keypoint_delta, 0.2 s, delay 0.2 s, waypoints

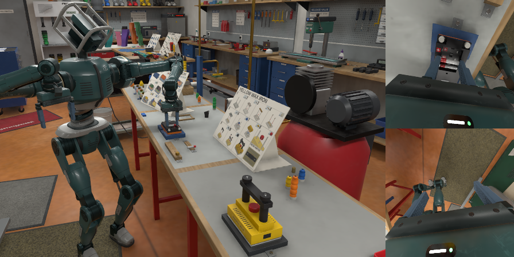R -528 390 1119, 0 100 0, -65 0 -76, 110. L -117 558 1544, 0 100 0, -94 0 -33, 43. Base. Camera 622, 0 36 93, 100 1 0

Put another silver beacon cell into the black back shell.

R500500500 L500504499509500505491500499 B501500500
